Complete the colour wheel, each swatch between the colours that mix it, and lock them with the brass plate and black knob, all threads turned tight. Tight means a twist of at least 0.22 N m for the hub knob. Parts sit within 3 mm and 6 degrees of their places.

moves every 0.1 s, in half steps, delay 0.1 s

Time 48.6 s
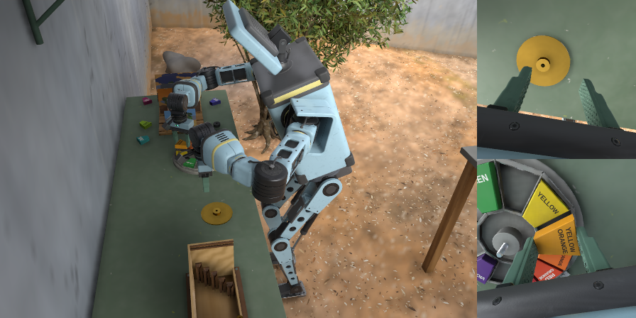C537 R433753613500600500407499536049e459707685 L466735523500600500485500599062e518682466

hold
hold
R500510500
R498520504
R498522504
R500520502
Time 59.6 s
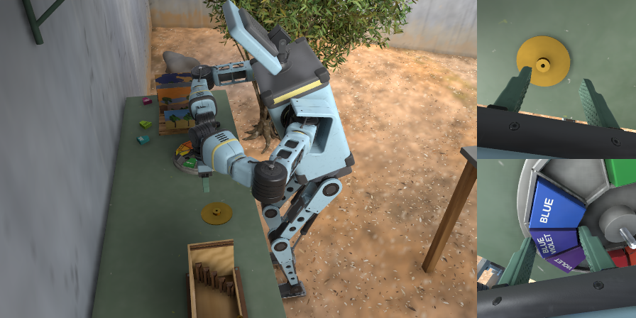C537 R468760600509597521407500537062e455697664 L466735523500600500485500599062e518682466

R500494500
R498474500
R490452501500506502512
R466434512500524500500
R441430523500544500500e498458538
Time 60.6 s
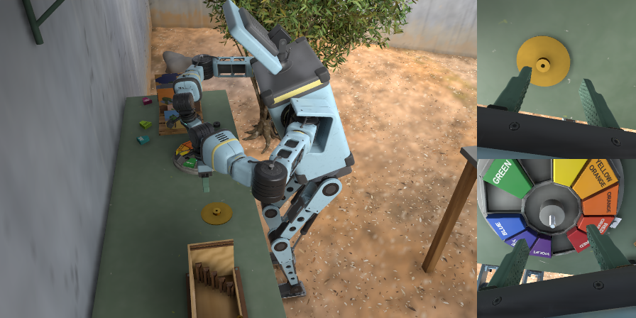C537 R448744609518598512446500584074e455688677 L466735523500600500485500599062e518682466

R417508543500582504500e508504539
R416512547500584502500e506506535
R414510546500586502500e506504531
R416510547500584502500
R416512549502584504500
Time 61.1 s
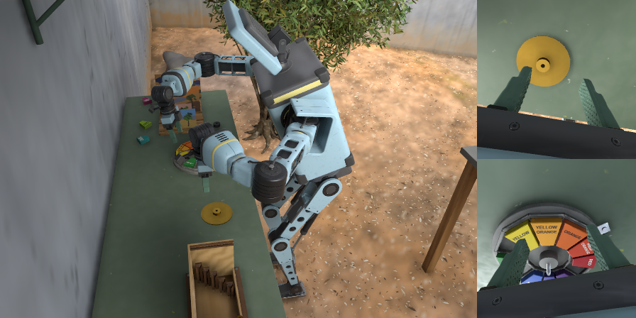C537 R425746621519598495522500597074e457690687 L466735523500600500485500599062e518682466

R416512551502584504500
R418512551502584502500
R419514555502584502500e502500504
R421514557502586502500e502498502
R424512564502586502500
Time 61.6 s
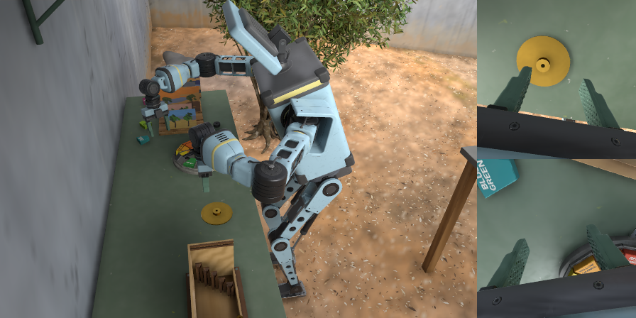C537 R403750635510598485585500553074e458692690 L466735523500600500485500599062e518682466

R430514568502584500500
R435514575502584500500
R440514580504582502500
R449516593504576500500
R458518598502564500500
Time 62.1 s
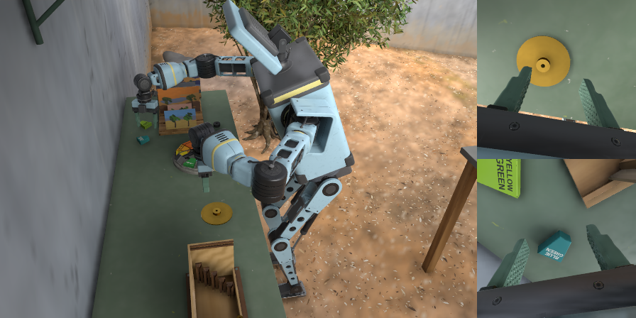C537 R384753654496599484597500476074e458693690 L466735523500600500485500599062e518682466

R470518585500542500500
R483512562500518500500
R492506531502506502500
R499502510
hold
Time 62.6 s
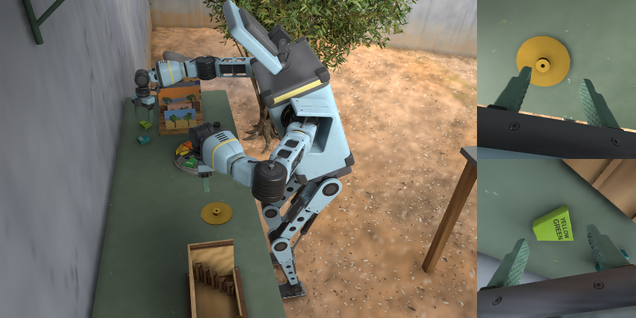C537 R377757673491599487584500445074e458695690 L466735523500600500485500599062e518682466

hold
R496512502500498498500
R494526503
R496532500
R500524500
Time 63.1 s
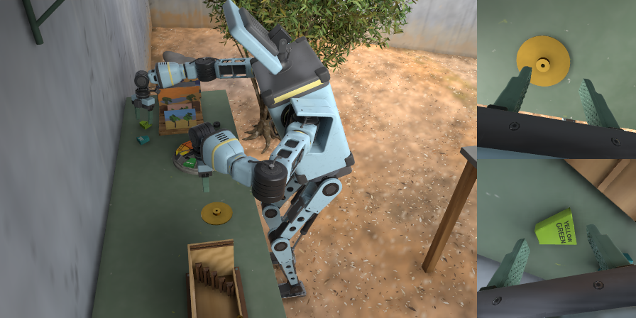C537 R376759674492599487584500446074e457697686 L466735523500600500485500599062e518682466

R500514502
hold
hold
R500500498500500500464
hold
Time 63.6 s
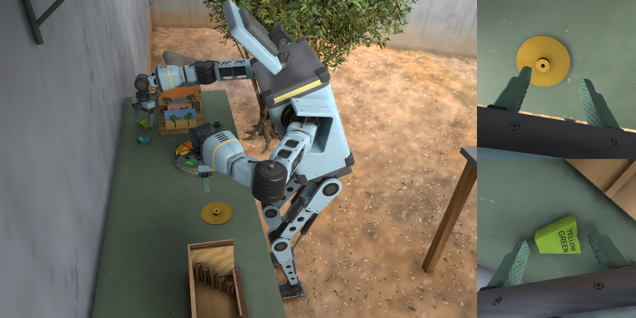C537 R376763674492599487584500446074e457698684 L466735523500600500485500599062e518682466

hold
hold
hold
hold
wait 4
R502478496500496500500
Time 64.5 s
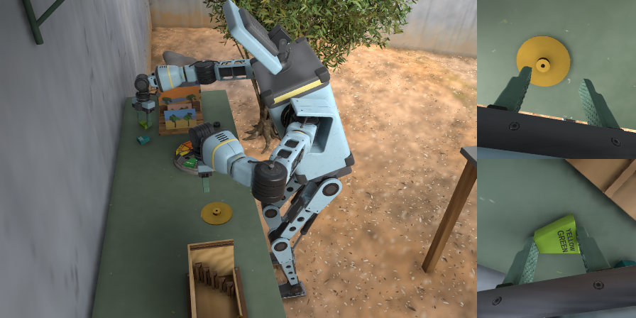C537 R376763674492599487584500446049e457698685 L466735523500600500485500599062e518682466

R506456487500488500500e501470524
R517448462500462500500
R527454437498436500500
R532468431498420500500
R529482437500414498500
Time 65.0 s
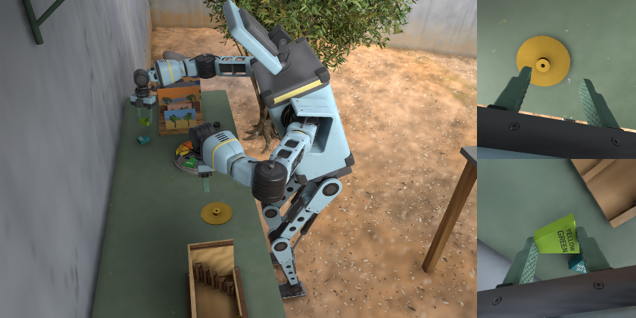C537 R381753664496599485597500477049e458693689 L466735523500600500485500599062e518682466

R529492439500410498500
R531494439498408500500
R533498441498408500500e495494475
R533498443500410500500
R535496444500410500500
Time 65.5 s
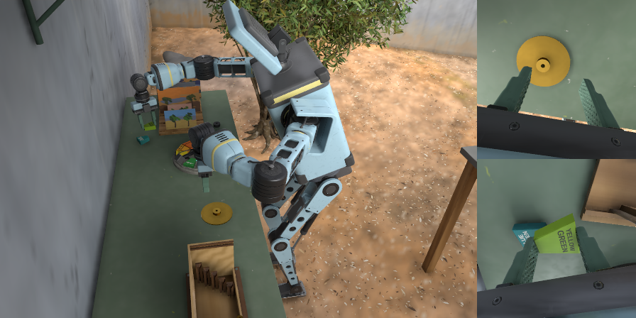C537 R389751648509599487582500558049e456692683 L466735523500600500485500599062e518682466

R534498448500410500500
R536500448498410498500
R536500448498410498500e497494473
R538498450500410500500
R538498450500410500500
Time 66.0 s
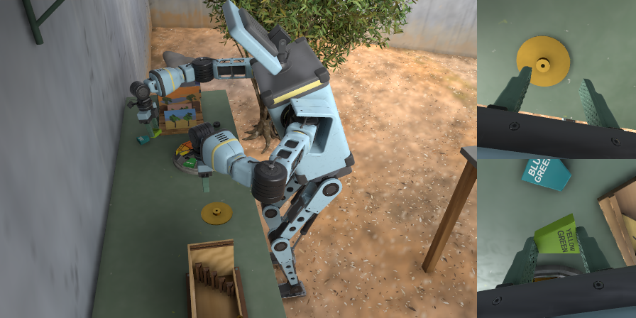C537 R399750634516599498511500599049e455691676 L466735523500600500485500599062e518682466

R538498452500412500500
R540498452498410500500
R542496452498410500500e499490488
R542496454500410500500e500486486
R542496454500410500500e499490488
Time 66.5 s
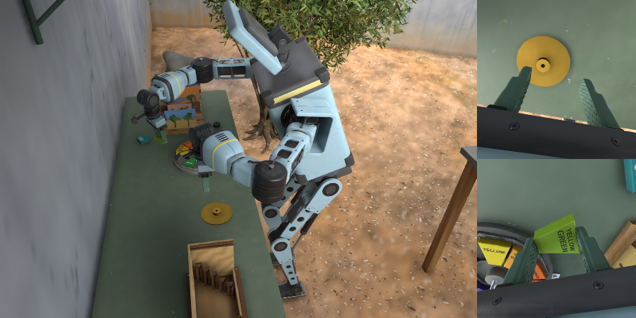C537 R409750621511599510433500574049e455690672 L466734523500600500485500599062e518682466

R543500455500410498500e499494488
R543496457500410500500
R543492457498412500500
R545496457498412500500
R545498455500412500500e499490488
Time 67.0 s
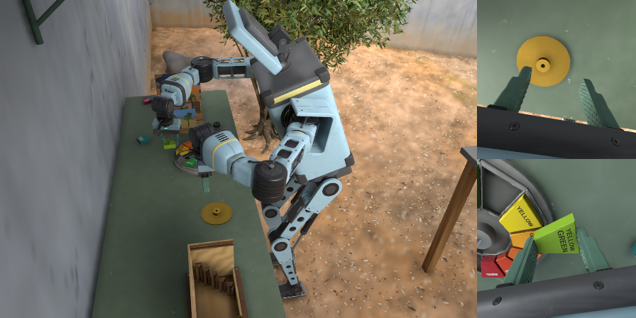C537 R420749610501599515400500508049e455688669 L466735523500600500485500599062e518682466

R554502450500414500500e498490480
R561508447500422498500
R549520457500448500500
R533528472498476500500
R516522488498492498500
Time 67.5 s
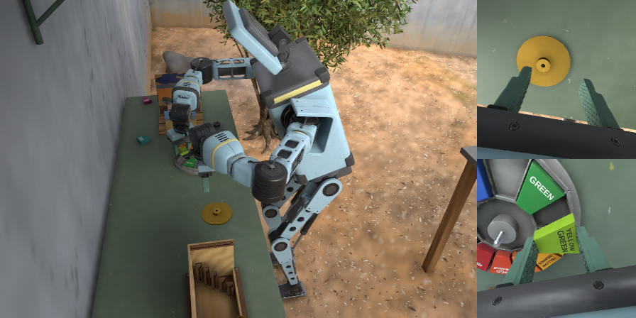C537 R435752596490599512421500439049e454688665 L466735522500600500485500599062e518682466

R504508498500498500500
hold
R500500500
R500502500
R500510498
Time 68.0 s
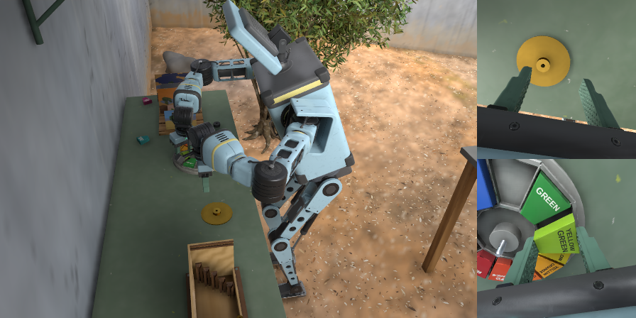C537 R436754596490599512422500438049e455689664 L466735523500600500485500599062e518682466

R500520498
R500524498
R500522500
R500518500
R500514500
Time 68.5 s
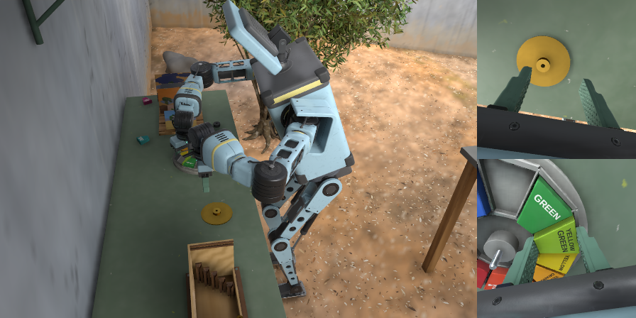C537 R436758595490599512422500438049e455692663 L466735523500600500485500599062e518682466

R500508500
hold
hold
R500502500500500500513
hold
hold
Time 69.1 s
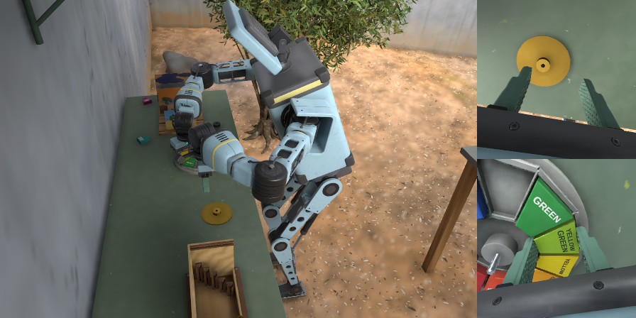C537 R436760595490599511422499438056e455693663 L466735523500600500485500599062e518682466

hold
R498488502
R493466505500504500500
R480456518500524498512
R462468536498556498500e500480520
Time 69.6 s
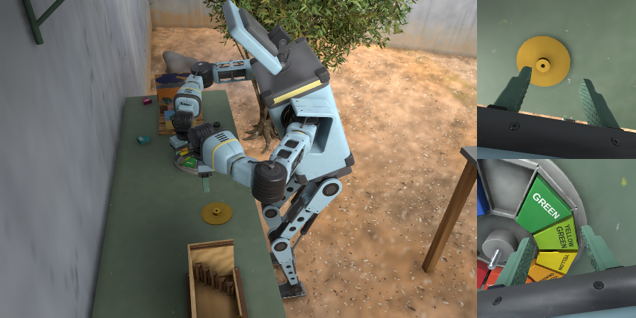C537 R435757596490599512421499439062e455692664 L466735523500600500485500599062e518682466

R448486546498580498500
R448496546496588500500
R453504543496592500500
R455504541496592502500e500506520
R455504539496592502500e500502518
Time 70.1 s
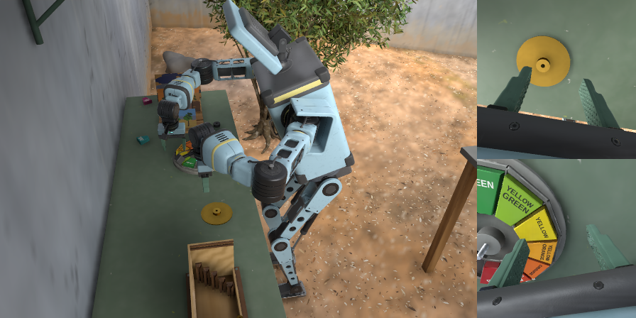C537 R423753607500599512400500503074e455691669 L466735523500600500485500599062e518681466

R453504541498592502500
R453502539498592504500
R451504539498592504500
R451502539498592504500e500502514
R451502539497594506500e499498512
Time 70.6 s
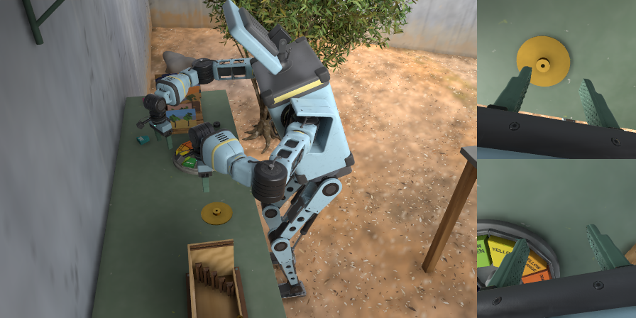C537 R411754617506600505438500578074e455693674 L466735523500600500485500599062e518681466

R451502539499592506500
R451502541499592506500
R453506541502592504500
R449504540502594504500
R449506540503592506500e498498486
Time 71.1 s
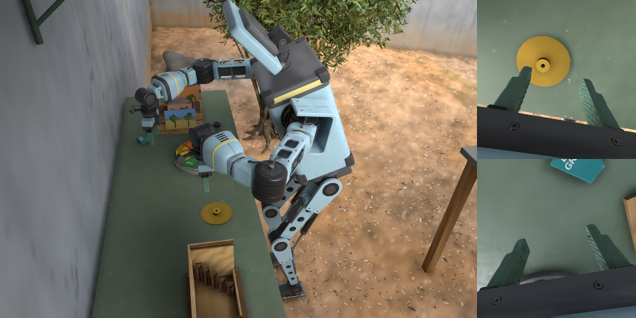C537 R398754628504600500520500598074e455694676 L466735523500600500485500599062e518682466

R447510544503590506500e498498480
R449510542504572504500
R453514539502546502500
R467510528502524502500
hold
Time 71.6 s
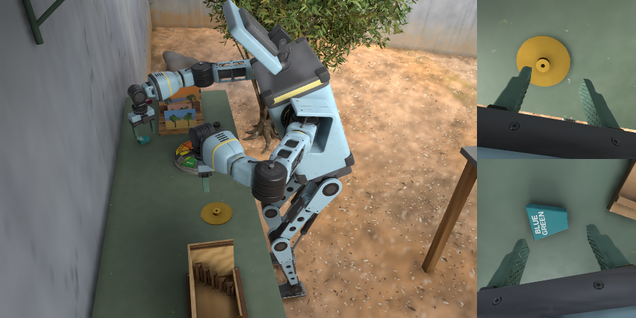C537 R384757639501600500579500562074e455694668 L466735523500600500485500599062e518682466

hold
R500500500
hold
hold
R496514498498502500500
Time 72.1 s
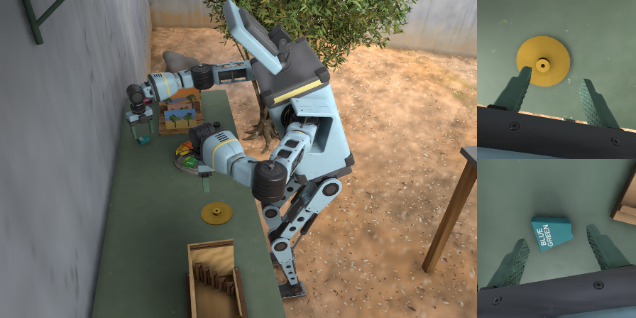C537 R382757641500600501581500559074e455695665 L466735523500600500485500599062e518682466

R494526497498506500500
R496530496
R498522498
R500514500
hold
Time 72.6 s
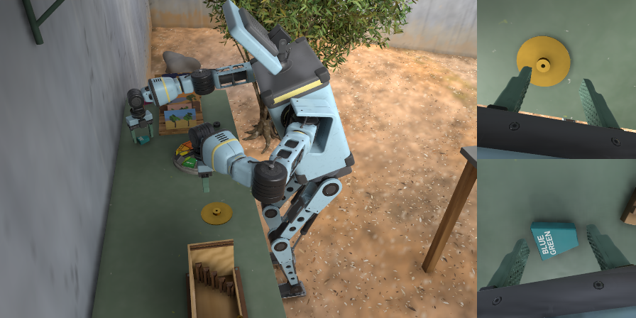C537 R381763640500600500583500556074e456698658 L466735522500600500485500599062e518682466

hold
R500500500500500500464
hold
hold
hold
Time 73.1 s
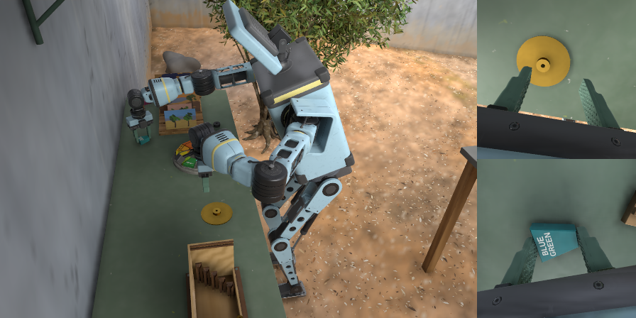C537 R381763641500600500583500556049e456698657 L466735523500600500485500599062e518682466

hold
hold
R500476498
R505454494500498500500
R516448488500490500500
R531456479500484498500
